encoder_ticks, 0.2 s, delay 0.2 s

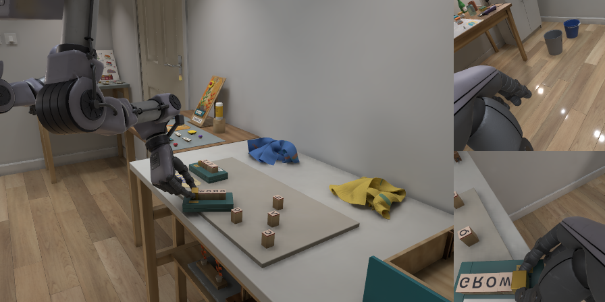R joints -33 12 118 158 101 8, 163 -352 56, 42 -51 -75, -91 -24 -35, 6, tips 14 32 124, 22 62 125, 5 45 63, -12 43 56, -28 40 51. L joints -12 -10 115 -48 -99 111, 318 350 175, 29 9 -95, 44 -90 5, 96, tips 15 12 123, 26 -105 124, 5 -106 125, -16 -106 122, -40 -102 103. Torso joints 660. Base. Camera -553 -831 458, 84 44 -32, 46 -89 0
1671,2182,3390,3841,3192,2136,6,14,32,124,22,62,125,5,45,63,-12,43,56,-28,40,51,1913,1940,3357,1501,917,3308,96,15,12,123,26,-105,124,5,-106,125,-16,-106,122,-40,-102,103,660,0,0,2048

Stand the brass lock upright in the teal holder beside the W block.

1684,2173,3375,3819,3215,2120,0,20,55,115,20,38,115,5,45,63,-12,43,56,-27,40,51,1913,1938,3356,1500,918,3308,96,15,12,123,26,-105,124,5,-106,125,-16,-106,122,-40,-102,103,660,0,0,2048
